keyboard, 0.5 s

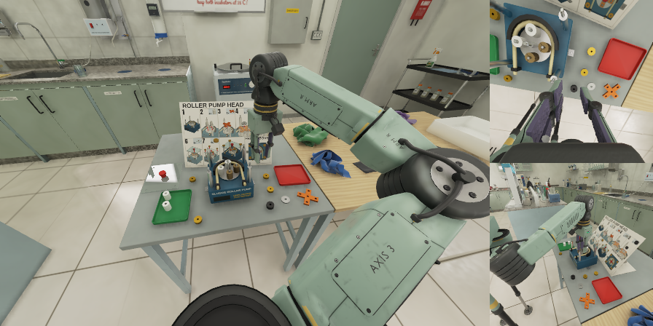R 56 326 432, 0 100 0, 93 0 38, 31. Base. Camera 1311, 0 65 76, 100 0 0

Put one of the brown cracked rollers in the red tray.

> a99 f46 w10 q3
